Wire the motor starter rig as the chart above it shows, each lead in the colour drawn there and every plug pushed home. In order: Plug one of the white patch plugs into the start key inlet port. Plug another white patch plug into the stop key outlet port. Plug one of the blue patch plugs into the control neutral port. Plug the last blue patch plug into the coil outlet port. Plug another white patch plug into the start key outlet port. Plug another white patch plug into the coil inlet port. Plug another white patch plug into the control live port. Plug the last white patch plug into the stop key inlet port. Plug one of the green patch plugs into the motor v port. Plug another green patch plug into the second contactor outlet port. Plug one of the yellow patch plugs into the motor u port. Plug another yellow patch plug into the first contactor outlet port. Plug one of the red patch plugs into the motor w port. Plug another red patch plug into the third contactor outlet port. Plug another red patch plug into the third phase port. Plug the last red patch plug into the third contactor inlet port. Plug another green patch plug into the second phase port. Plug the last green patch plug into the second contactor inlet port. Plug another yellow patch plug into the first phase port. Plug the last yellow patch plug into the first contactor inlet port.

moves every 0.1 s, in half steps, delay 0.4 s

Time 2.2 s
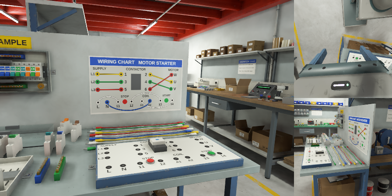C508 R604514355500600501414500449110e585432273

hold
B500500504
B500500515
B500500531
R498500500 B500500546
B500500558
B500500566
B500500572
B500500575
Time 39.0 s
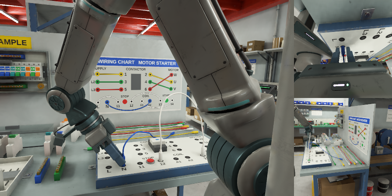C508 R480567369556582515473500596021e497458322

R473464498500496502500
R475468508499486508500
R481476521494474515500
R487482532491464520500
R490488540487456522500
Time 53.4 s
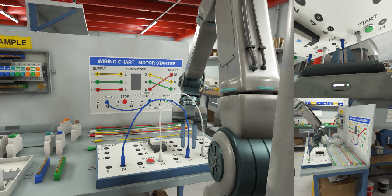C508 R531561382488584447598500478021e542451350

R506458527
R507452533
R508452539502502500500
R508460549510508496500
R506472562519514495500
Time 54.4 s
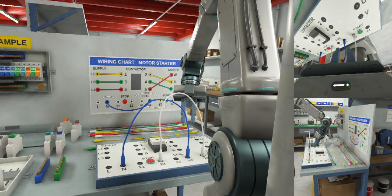C508 R533545398487589456596500471021e542450348

R505516609544536473500
R505518609544536469500
R505522609541536465500
R505526609541536461500
R502526607538536460500
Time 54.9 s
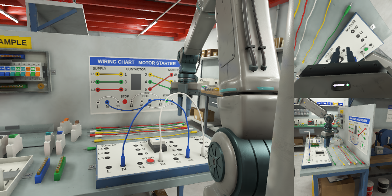C508 R535546424496600493583500445021e541451349

R500526603534534458500
R502528601532534457500
R503532595527532455500
R504530588524530456500
R504530580518528459500
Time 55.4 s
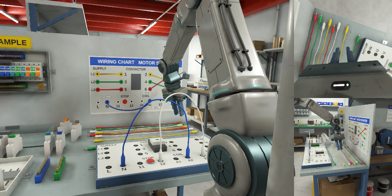C508 R536552453531592523560500420021e532456361

R507530570515524463500
R507528558512520470500
R508526541509514478500
R510524523
R511518508
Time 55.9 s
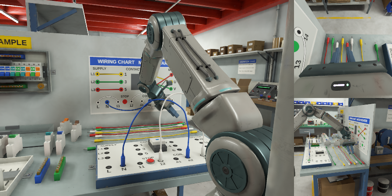C508 R537559476569568526535500406021e511476383

R506508501
hold
hold
hold
R510510500
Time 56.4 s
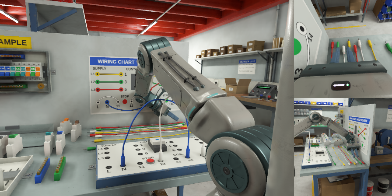C508 R539565484579558523527501404021e504492393

R519520503498502498500
R523530505
R521534505
R515530504
R509524503
R502514502
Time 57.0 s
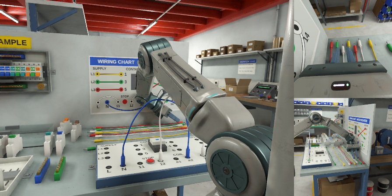C508 R541567484579557522527500404021e504493394

R500508500
hold
hold
R500506498498500500479
hold
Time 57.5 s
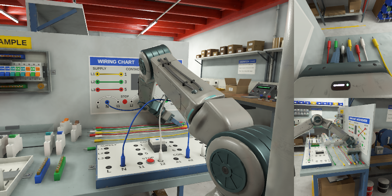C508 R544574485579557522527500404021e505497397

hold
R502506498
R502500498
R502488498
R504478489499500504500
